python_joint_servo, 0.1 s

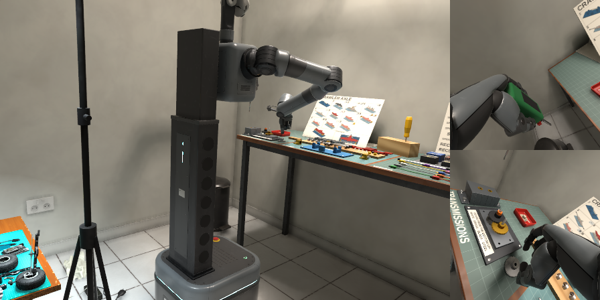R joints 67 51 -97 115 18 -46 82, 518 7 847, 6 4 -100, 86 51 8, 13, tips 17 26 108, 26 67 109, 6 44 74, -13 40 66. L joints 71 89 -69 79 -87 54 -166, 646 401 1072, 0 0 -100, -100 -8 0, 36, tips 16 -18 123, 26 -70 124, 6 -70 125, -16 -87 121. Torso joints 662. Base. Camera -980 -1182 1135, 65 73 -21, 75 -66 5
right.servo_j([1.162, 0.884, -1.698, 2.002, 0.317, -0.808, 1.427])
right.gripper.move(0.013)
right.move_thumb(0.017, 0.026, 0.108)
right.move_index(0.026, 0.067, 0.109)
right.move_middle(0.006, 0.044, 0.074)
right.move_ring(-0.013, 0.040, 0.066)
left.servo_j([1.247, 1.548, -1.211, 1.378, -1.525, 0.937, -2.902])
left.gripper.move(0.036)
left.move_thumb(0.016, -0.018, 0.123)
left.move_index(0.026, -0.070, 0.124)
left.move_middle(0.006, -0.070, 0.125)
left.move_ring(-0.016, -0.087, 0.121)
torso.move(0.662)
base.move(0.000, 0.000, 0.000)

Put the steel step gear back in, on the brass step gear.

right.servo_j([1.153, 0.884, -1.699, 1.994, 0.307, -0.801, 1.426])
right.move_middle(0.006, 0.044, 0.075)
left.servo_j([1.248, 1.550, -1.210, 1.380, -1.524, 0.938, -2.903])
left.gripper.move(0.021)
left.move_thumb(0.022, -0.055, 0.111)
left.move_index(0.024, -0.046, 0.116)
left.move_middle(0.006, -0.055, 0.119)
base.move(0.000, 0.000, 0.001)
